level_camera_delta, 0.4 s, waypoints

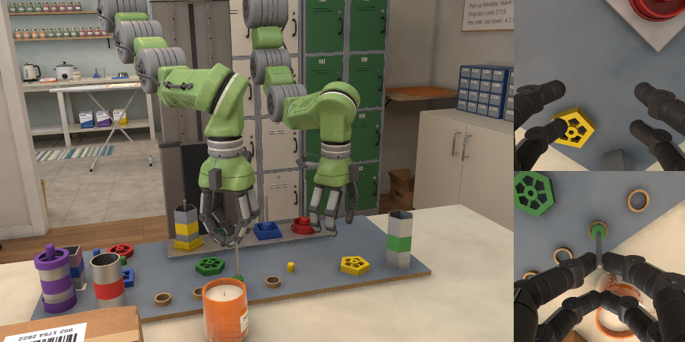R -58 338 709, 0 100 0, 93 0 -38, 0, tips 19 -8 146, 18 8 146, -18 6 146, -18 -5 146. L 153 389 864, 0 100 1, 60 -1 80, 56, tips 18 36 147, 18 -36 147, -18 -36 146, -18 36 147. Base. Camera 1335, -1 30 96, 100 3 0

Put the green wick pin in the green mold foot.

R494475534500501500500t500507497i500489496m500492496r500508496 L530527437498460499501t500500500i500500500m500500500r500500500 B500500500
